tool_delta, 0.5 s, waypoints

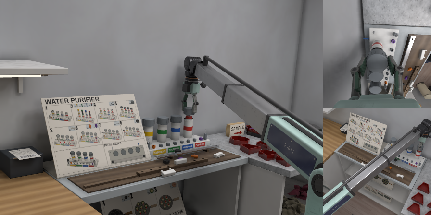R 157 321 1840, 0 100 0, 70 0 -71, 55. Base. Camera 495, 1 17 99, 100 -6 0

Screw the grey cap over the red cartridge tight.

R500500485500500499490 B500500500
